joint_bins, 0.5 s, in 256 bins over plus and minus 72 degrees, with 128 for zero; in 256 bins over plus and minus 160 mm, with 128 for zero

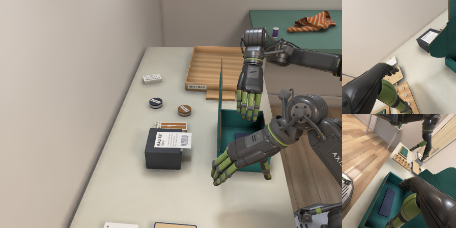R joints 83 35 -54 99 101 -85 -17, 445 -62 140, 1 3 -100, 13 99 3, 96, tips 15 -14 122, 21 103 125, 4 100 125, -12 100 121, -28 100 105. L joints 96 56 -64 104 74 -94 43, 510 273 180, 0 0 -100, -100 0 0, 96, tips 15 12 123, 21 -106 124, 4 -106 125, -13 -107 122, -28 -104 102. Torso joints 222. Base. Camera 604 824 748, 10 -81 -58, -99 -9 -4

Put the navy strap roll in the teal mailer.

127 162 141 147 135 122 144 205 128 139 129 128 123 128 128 124 128 128 124 128 128 125 129 128 128 128 128 128 128 128 255 128 128 128 128 128 128 128 128 128 128 128 128 128 128 128 128 128 128 128
